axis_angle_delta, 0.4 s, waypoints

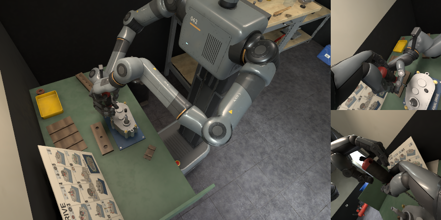R 504 -89 1084, -31 95 -1, 95 31 0, 4, tips 17 37 124, 24 57 125, 6 57 125, -14 57 121. L 514 -114 1137, -1 0 -100, -76 65 1, 46, tips 17 -16 123, 26 -78 124, 6 -79 124, -13 -40 66. Base. Camera 698 392 1807, -42 -39 -82, -77 63 10

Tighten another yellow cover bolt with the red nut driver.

right position: 0.0 0.0 0.0; gripper: 0.3; thumb: 0.0 0.0 0.0; index: 0.0 0.0 0.0; middle: 0.0 0.0 0.0; ring: 0.0 0.0 0.0
left position: 0.0 -0.1 0.1; rotation: 0.01 -0.03 1.00 16.4; gripper: 3.3; thumb: 0.0 -0.6 0.0; index: 0.0 0.3 0.0; middle: 0.0 0.4 -0.1; ring: 0.0 -0.1 0.0
base: 0.0 0.0 0.0
